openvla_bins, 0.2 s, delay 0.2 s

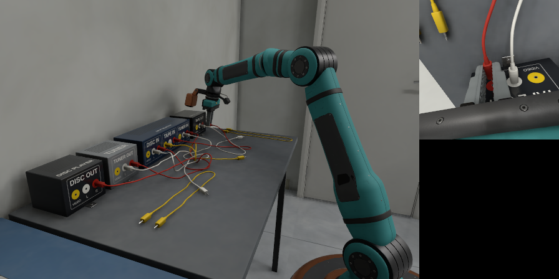R -3 -85 1423, -13 93 34, -37 27 -89, 12. Camera 1198, 1 -96 -29

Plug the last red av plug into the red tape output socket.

125 128 129 128 128 128 0
